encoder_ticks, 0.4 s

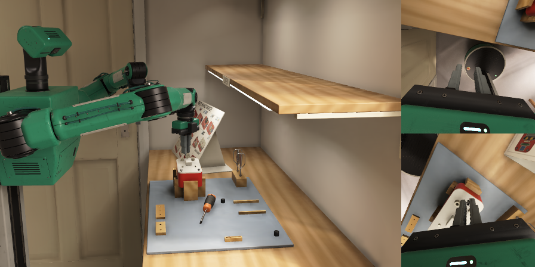R joints 102 -8 -98 73 -75 84 -62, 544 187 148, -1 1 -100, 63 78 0, 8. L joints 123 80 -96 138 -66 103 -113, 342 340 239, 0 0 -100, 11 -99 0, 26. Torso joints 607. Base. Camera 595 -1499 577, 0 98 -21, 100 -1 -1
3213,1960,932,2880,1200,3001,1346,8,3448,2955,959,3616,1299,3225,759,26,607,0,0,2048

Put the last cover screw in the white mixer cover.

3206,1957,927,2867,1195,2998,1336,0,3448,2956,959,3616,1298,3225,758,26,607,0,0,2048
